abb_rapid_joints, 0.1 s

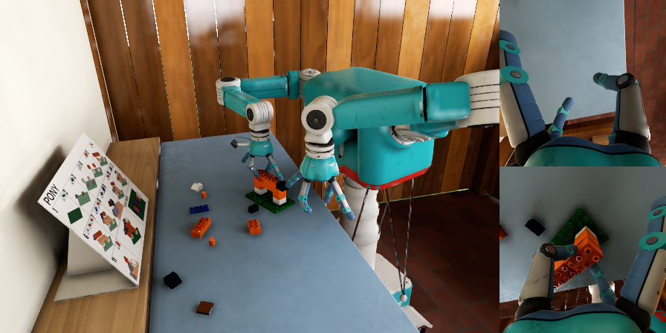R joints 89 39 -73 118 88 -89 -100, 364 -75 92, 1 0 -100, -96 -29 -1, 25, tips 0 -18 122, 97 0 107, 0 20 122, -98 0 106. L joints 123 88 -109 119 -68 79 -116, 399 338 202, 1 0 -100, -96 -29 -1, 46, tips 0 29 123, 96 0 108, 0 -30 123, -92 0 112. Torso joints 304. Base. Camera 796 959 651, -32 -84 -43, -92 38 -5
T_ROB_R: MoveAbsJ [88.6,39.2,-73.5,117.5,88.3,-88.6,-100.4], vmax, fine, tool0;
T_ROB_R: g_MoveTo 25.1;
T_ROB_R: Set_thumb [0.0,-18.4,122.1];
T_ROB_R: Set_index [97.3,0.0,107.0];
T_ROB_R: Set_middle [0.0,20.1,122.4];
T_ROB_R: Set_ring [-98.4,0.0,106.4];
T_ROB_L: MoveAbsJ [122.9,88.4,-109.2,119.3,-67.9,79.0,-115.6], vmax, fine, tool0;
T_ROB_L: g_MoveTo 45.8;
T_ROB_L: Set_thumb [0.0,29.4,122.5];
T_ROB_L: Set_index [96.2,0.0,108.2];
T_ROB_L: Set_middle [0.0,-29.8,122.8];
T_ROB_L: Set_ring [-92.4,0.0,111.9];
Set_torso [303.9];
Set_base [0.0,0.0,0.0];

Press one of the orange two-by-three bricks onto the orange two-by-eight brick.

T_ROB_R: MoveAbsJ [88.4,39.0,-74.2,117.4,87.8,-88.0,-100.5], vmax, fine, tool0;
T_ROB_R: g_MoveTo 10.1;
T_ROB_R: Set_thumb [0.0,3.8,108.3];
T_ROB_R: Set_index [97.7,0.0,106.5];
T_ROB_R: Set_middle [0.0,-11.9,101.1];
T_ROB_R: Set_ring [-98.3,0.0,106.5];
T_ROB_L: MoveAbsJ [122.9,88.4,-109.1,119.2,-67.9,79.0,-115.7], vmax, fine, tool0;
T_ROB_L: g_MoveTo 46.1;
T_ROB_L: Set_thumb [0.0,29.0,122.6];
T_ROB_L: Set_index [96.3,0.0,108.1];
T_ROB_L: Set_middle [0.0,-29.9,122.7];
T_ROB_L: Set_ring [-95.9,0.0,108.5];
